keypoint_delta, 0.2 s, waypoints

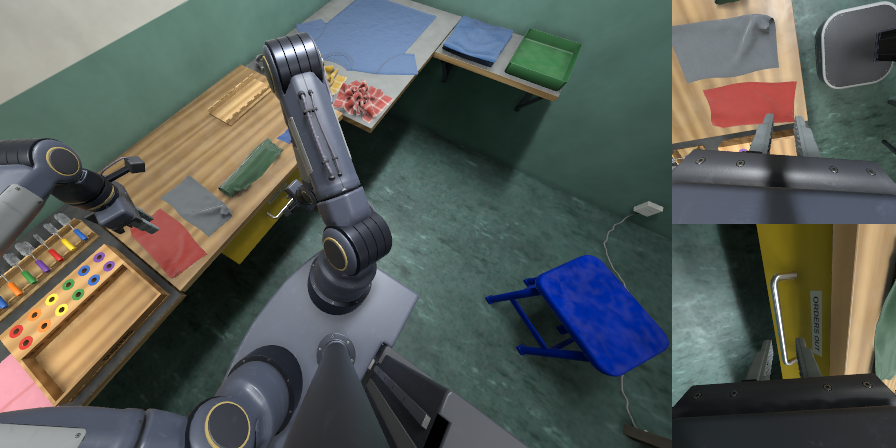R -160 754 433, -47 82 32, -66 -57 49, 29. L -447 501 223, 0 100 0, 64 0 -76, 26. Base. Head -55 66. Camera 1533, 0 91 41, 100 0 0

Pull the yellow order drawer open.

R493539501484490512487483506 L500500500 B500500500 E501500
